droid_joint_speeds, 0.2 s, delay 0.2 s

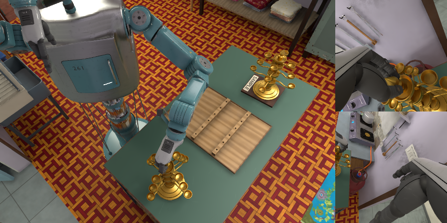R joints 148 20 -80 107 -68 100 -89, 287 -30 1455, 0 0 -100, 100 0 0, 72, tips 15 -12 123, 15 105 124, 6 43 74. L joints 50 44 -36 94 65 -72 -6, 542 249 1104, 3 -3 -100, -81 59 -4, 13, tips 16 -30 124, 24 -57 126, 6 -60 125. Torso joints 445. Base. Camera 864 264 1939, -54 3 -84, 15 99 -7

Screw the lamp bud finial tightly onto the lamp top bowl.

[0.00, 0.00, 0.00, 0.00, 0.00, 0.00, 0.00, 0.25, 0.000, 0.000, 0.000, 0.000, 0.000, 0.000, 0.000, 0.000, 0.000, 0.68, -0.57, -0.24, -1.55, 0.57, -1.07, -2.29, 1.00, 0.000, 0.000, 0.000, 0.000, 0.000, 0.000, 0.000, 0.000, 0.000, 0.000, 0.000, 0.000, 0.00]
